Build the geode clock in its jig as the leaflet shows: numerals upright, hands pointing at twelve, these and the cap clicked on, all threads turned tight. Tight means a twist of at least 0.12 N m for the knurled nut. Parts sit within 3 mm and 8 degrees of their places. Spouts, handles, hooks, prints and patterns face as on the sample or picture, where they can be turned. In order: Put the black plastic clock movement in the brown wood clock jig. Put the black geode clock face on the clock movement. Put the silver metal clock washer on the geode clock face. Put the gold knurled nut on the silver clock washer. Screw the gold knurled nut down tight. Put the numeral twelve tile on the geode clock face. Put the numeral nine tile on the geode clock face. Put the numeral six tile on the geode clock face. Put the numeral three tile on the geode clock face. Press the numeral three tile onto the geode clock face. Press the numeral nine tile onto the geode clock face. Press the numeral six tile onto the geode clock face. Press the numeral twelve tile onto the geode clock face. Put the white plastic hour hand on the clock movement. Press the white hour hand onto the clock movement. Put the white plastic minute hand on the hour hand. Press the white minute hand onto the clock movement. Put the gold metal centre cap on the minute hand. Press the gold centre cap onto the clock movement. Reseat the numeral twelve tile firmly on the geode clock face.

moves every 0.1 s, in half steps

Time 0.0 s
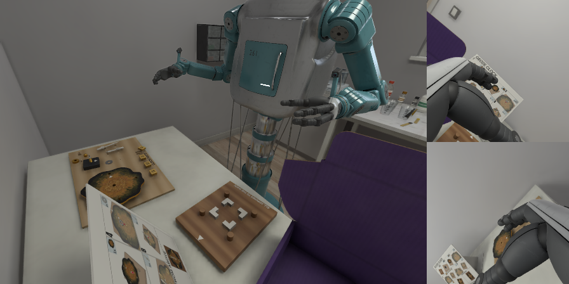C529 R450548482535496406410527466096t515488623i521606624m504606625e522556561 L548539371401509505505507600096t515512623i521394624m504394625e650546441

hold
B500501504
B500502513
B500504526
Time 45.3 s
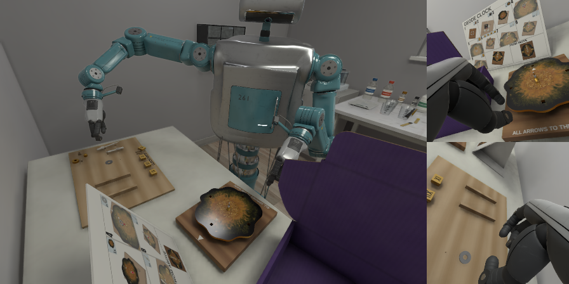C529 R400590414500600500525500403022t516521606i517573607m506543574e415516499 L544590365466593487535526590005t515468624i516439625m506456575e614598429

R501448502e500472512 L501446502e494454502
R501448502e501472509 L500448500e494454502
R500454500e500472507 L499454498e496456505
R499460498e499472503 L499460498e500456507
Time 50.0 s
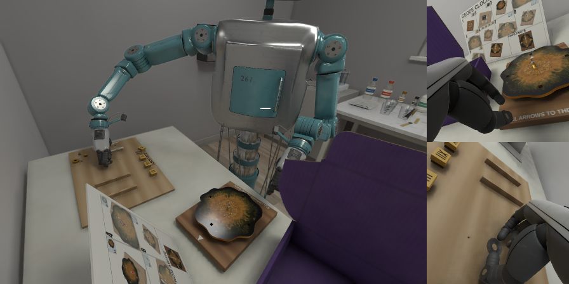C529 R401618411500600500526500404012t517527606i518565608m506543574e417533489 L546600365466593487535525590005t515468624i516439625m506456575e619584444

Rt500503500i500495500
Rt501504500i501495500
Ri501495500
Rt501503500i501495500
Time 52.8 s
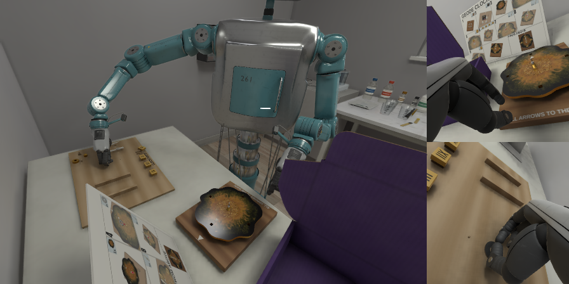C529 R401618411500600500526500404000t518541606i518558607m507543572e417533489 L546600365466593487535525590005t515468624i516439625m506456575e619584444

hold
Rt500489501i499505500
Rt499480501i498513499
Rt498473500i498516499
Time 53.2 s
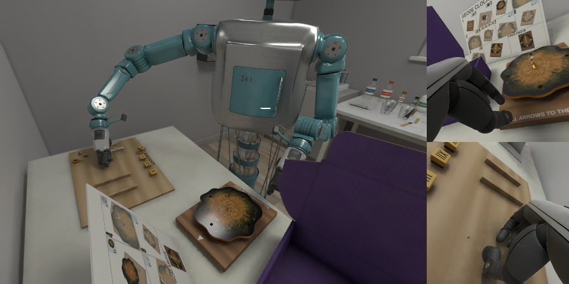C529 R401618411500600500526500404009t517530606i518565608m507543574e417533489 L546600365466593487535525590005t515468624i516439625m506456575e619584444

Rt499478498
Rt499483498
Rt501490498
R501500502t502494497
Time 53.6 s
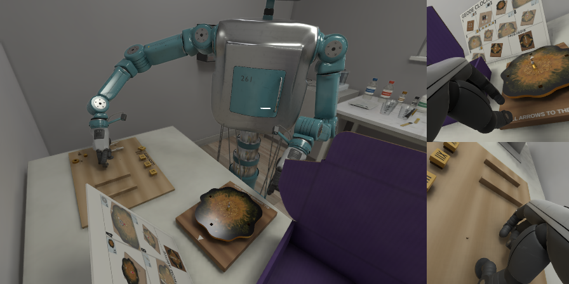C529 R401618411500600500526500404030t516513608i517573607m507543574e417533489 L546600365466593487535525590005t515468624i516439625m506456575e619584444

R501492502t502497497
R500480500t502499496
R499464498t500504498
R499456498t499506499
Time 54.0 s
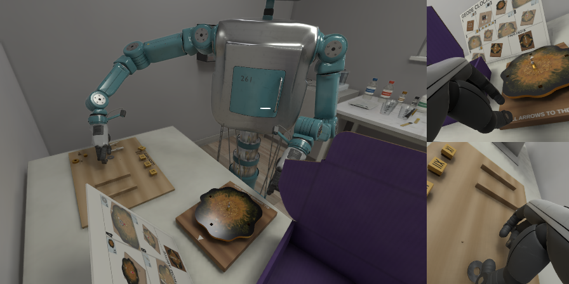C529 R401612411500600500526500404026t518516607i517573607m507543574e416530491 L546600365466593487535525590005t515468624i516439625m506456575e618584444

R499456498t499505499
R501466497t499504500
R501478497
R501494497
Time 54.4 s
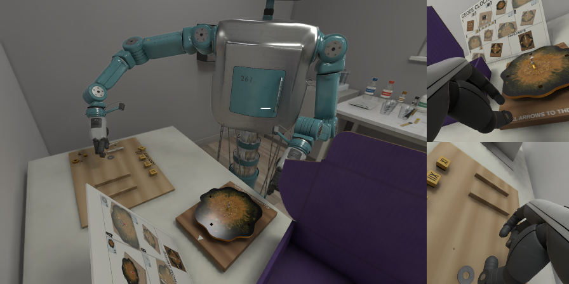C529 R401606411500600500527500404022t517521606i517573607m507543574e415525492 L546600365466593487535525590005t515468624i516439625m506456575e619584444

R501508497
R501516497
R500516500
R500512500
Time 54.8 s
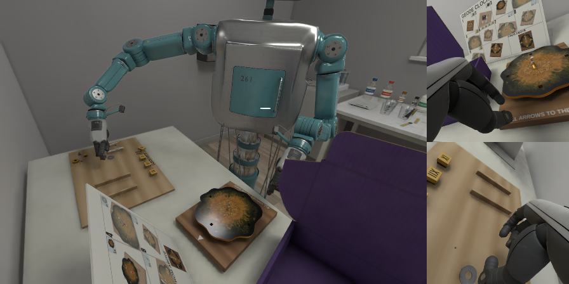C529 R402609411500600500527500404022t517521606i517573607m507543574e415527491 L546600365466593487535525590005t515468624i516439625m506456575e619584444

hold
hold
hold
R499498503500504500500
R499496506500510500500
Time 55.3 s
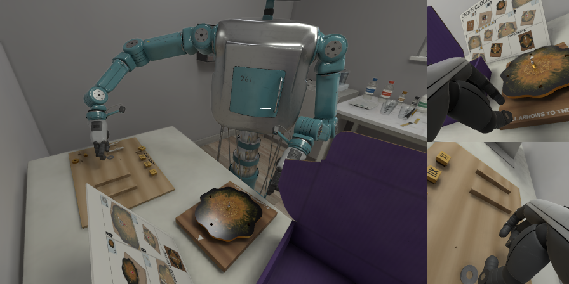C529 R401609411500600500524500403022t517521606i517573607m507543574e415527491 L546600365466593487535525590005t515468624i516439625m506456575e619584444

R498492511501520502500
R497490514501530502500
R496490519500538500500
R494492520500542500500
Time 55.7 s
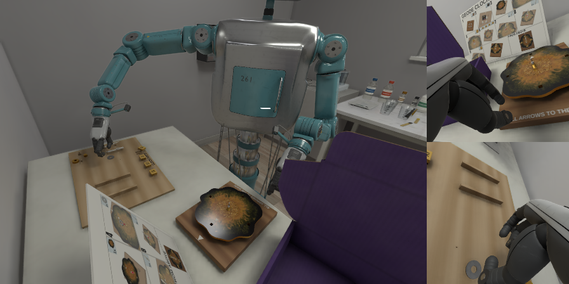C529 R400607414499600500501500400022t517521606i517573607m507543574e414521495 L546600365466593487535525590005t515468624i516439625m506456575e619584444

R496492519500542500500
R498494518499540498500
R498496518499538498500
R496498517500536500500
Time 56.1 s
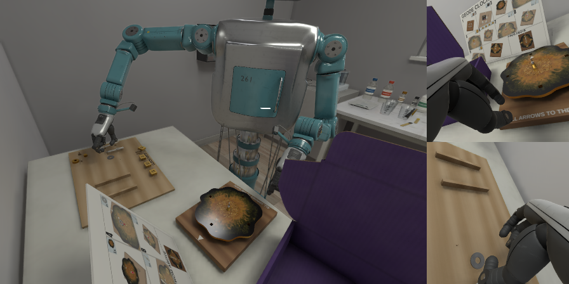C529 R400606418500600500473500404022t517521606i517573607m507543574e414515498 L546600365466593487535525590005t515468624i516439625m506456575e619584444

R494498513500534500500
R495504510500524500500
R497512507500514500500
R499518503
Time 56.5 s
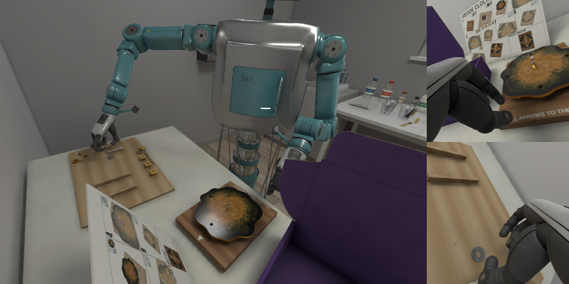C529 R399608420500600500459500409022t517521606i517573607m507543574e414514499 L546600365466593487535525590005t515468624i516439625m506456575e619584444

R500516500500502500500
R499510498
hold
hold
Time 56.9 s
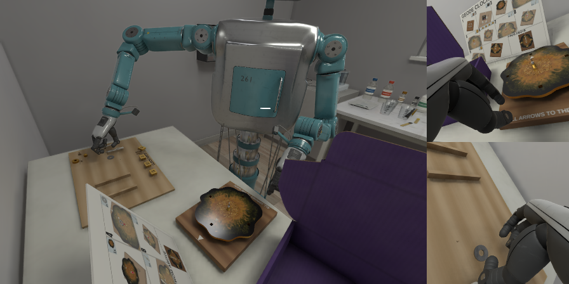C529 R399609420500600500459500409022t517521606i517573607m507543574e414515498 L546600365466593487535525590005t515468624i516439625m506456575e619584444

R500506500
R503512501
R503520501500502500500
R500526500
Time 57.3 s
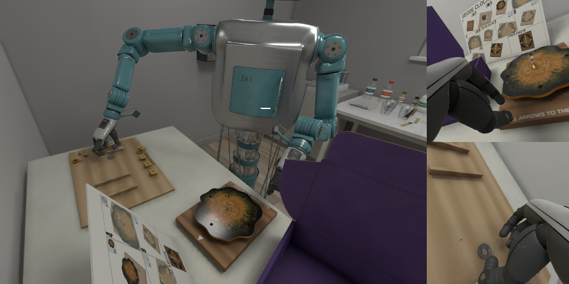C529 R399613420500600500458500409022t517521606i517573607m507543574e414517498 L546600365466593487535525590005t515468624i516439625m506456575e619584444

R500528500
R500528500
R500522500
R500516500
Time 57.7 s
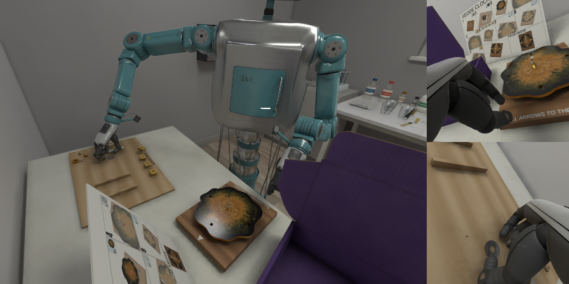C529 R400617420500600500458500409022t517521606i517573607m507543574e415521496 L546600365466593487535525590005t515468624i516439625m506456575e619584444

R499514503t499500500
hold
R497500499497500499500
hold
